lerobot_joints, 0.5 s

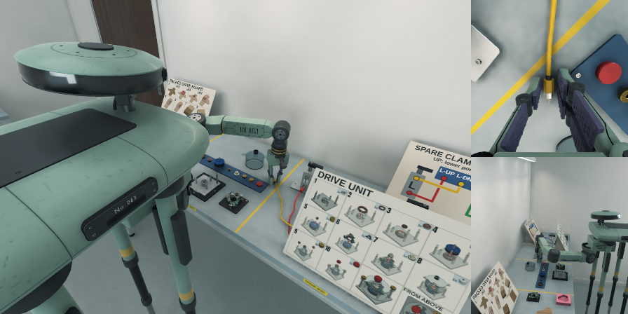R joints -31 99 84 106 80 93 65, 669 -190 20, 0 0 -100, -63 77 0, 23. Torso joints 615. Base. Camera -143 -449 681, 72 42 -55, 51 -86 2
{"j1.pos": -30.6, "j2.pos": 98.9, "j3.pos": 84.5, "j4.pos": 106.1, "j5.pos": 79.8, "j6.pos": 92.7, "j7.pos": 64.6, "grip.pos": 19, "t1.pos": 614.7, "forward.pos": 0.0, "left.pos": 0.0, "turn_left.pos": 0.0}

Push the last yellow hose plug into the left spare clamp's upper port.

{"j1.pos": -30.3, "j2.pos": 99.0, "j3.pos": 84.5, "j4.pos": 106.6, "j5.pos": 79.9, "j6.pos": 92.7, "j7.pos": 64.6, "grip.pos": 6, "t1.pos": 614.8, "forward.pos": 0.2, "left.pos": -0.1, "turn_left.pos": 0.0}
